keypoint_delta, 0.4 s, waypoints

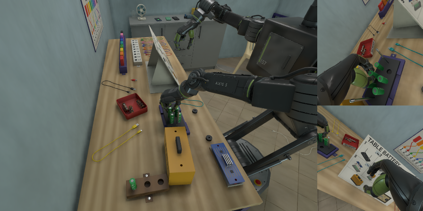R 139 340 865, 1 100 -2, -99 0 -17, 36, tips 15 21 124, 23 72 125, 7 72 125, -10 40 66, -21 40 59. L 52 485 519, 0 100 3, 89 2 -46, 10, tips 15 -35 124, 24 -60 125, 6 -59 125, -10 -43 56, -22 -41 51. Base. Camera 566, 0 67 74, 100 0 0

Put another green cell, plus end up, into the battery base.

R499500500505500501496501499t500500500m500500500r500500500l500500500 L503510500489500504507500496t502483494i498511496m500507497r500501500l501500500 B500500500
